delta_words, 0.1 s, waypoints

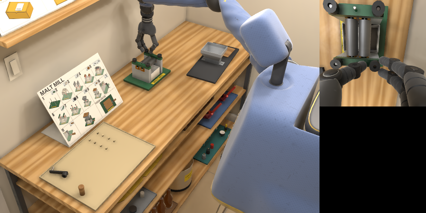R -65 1148 1972, -1 100 0, -83 0 56, 27, tips 0 -26 177, 15 24 178, -15 24 178. Base. Camera 1297, 0 63 78, 100 -1 0

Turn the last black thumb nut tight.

R right 1 up 1 away 1 ccw 32 close 1t500501500i500500500m500500500 B500501500
